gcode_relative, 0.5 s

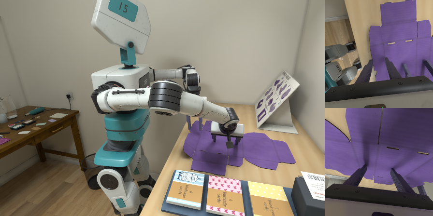R 539 -53 20, 11 65 -75, -99 17 0, 90. L 391 27 46, 7 -1 -100, 98 -18 7, 47. Base. Camera 383 -880 498, -17 92 -35, 99 16 -4

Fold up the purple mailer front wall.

T1 G91 G1 X0.0 Y0.0 Z0.0 A0.0 B0.0 C0.0 S91.0
T2 G91 G1 X51.9 Y-9.1 Z12.3 A0.1 B0.3 C-0.3 S43.8
